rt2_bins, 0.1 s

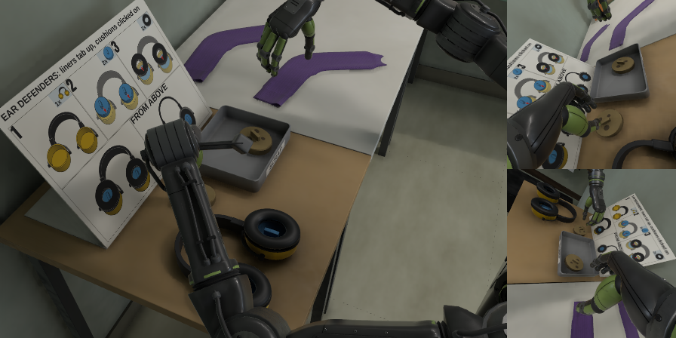R 630 -140 161, -1 0 -100, 26 97 -1, 80, tips 15 -1 125, 21 94 126, 4 94 125, -13 95 121, -28 96 107. L 623 172 88, 8 -8 -99, -69 72 -11, 21, tips 15 -29 125, 21 -65 126, 4 -65 125, -13 -65 122, -28 -68 109. Camera 135 601 760, 43 -54 -72, -78 -63 1

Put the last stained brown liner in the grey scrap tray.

0 128 128 128 128 128 128 43 128 128 128 128 128 128 128 128 128 128 128 128 128 128 128 128 128 118 128 128 126 199 128 128 128 128 128 128 128 128 128 128 128 128 128 128 128
